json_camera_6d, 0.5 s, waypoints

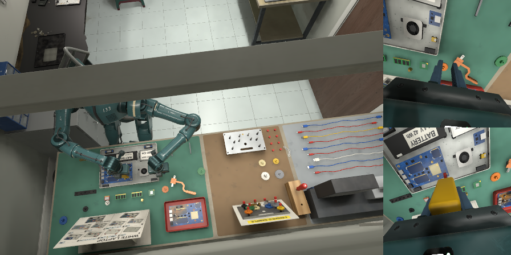R -388 267 1373, 3 42 91, 100 -3 -2, 43. L -178 265 1415, 3 40 92, 99 -12 2, 22. Base. Camera 1529, -3 -40 -92
{"right": {"position": [-0.388, 0.267, 1.373], "rotation": [-0.016, -0.907, 0.420, 0.999, -0.027, -0.019], "gripper": 0.043}, "left": {"position": [-0.178, 0.265, 1.415], "rotation": [-0.118, -0.908, 0.402, 0.992, -0.121, 0.017], "gripper": 0.022}, "base": [0.000, 0.000, 0.000]}

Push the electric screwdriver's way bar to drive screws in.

{"right": {"position": [-0.388, 0.269, 1.379], "rotation": [-0.029, -0.909, 0.416, 0.999, -0.038, -0.012], "gripper": 0.032}, "left": {"position": [-0.178, 0.266, 1.415], "rotation": [-0.117, -0.909, 0.401, 0.993, -0.120, 0.018], "gripper": 0.022}, "base": [0.000, 0.000, 0.000]}
